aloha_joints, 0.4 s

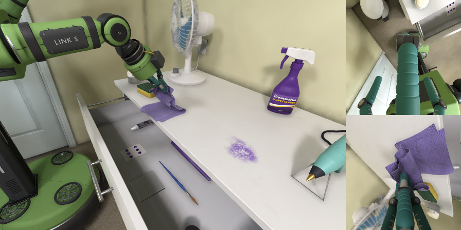R joints 56 92 -50 94 95 -57 84, 513 -513 302, 63 8 -77, -76 -9 -64, 5. L joints 138 -10 -109 33 140 -115 47, 451 -30 562, 0 0 -100, 0 -100 0, 102. Torso joints 595. Camera 240 -963 515, 49 70 -52, 83 -56 3
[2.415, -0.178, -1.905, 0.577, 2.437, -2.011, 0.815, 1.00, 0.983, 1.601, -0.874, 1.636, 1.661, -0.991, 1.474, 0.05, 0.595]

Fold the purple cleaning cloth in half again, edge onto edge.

[2.415, -0.177, -1.904, 0.580, 2.438, -2.011, 0.816, 1.00, 1.168, 1.253, -0.791, 1.330, 1.421, -1.364, 1.439, 0.00, 0.595]
